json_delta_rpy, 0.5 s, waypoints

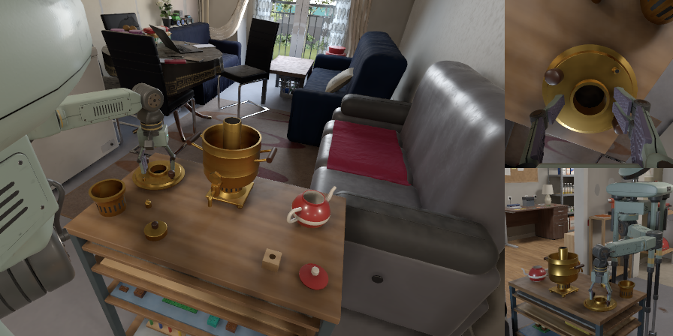R 804 73 40, 0 0 -100, -21 98 0, 80. Base. Camera 54 -277 583, 83 3 -56, 8 -99 6

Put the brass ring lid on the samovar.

{"arm": {"position": {"x": 0.3, "y": -0.6, "z": -3.2}, "rotation": {"roll": 0.2, "pitch": 0.2, "yaw": 0.0}, "grip": 0.43}, "base": {"forward": 0.1, "left": 0.0, "turn_left": 0.0}}
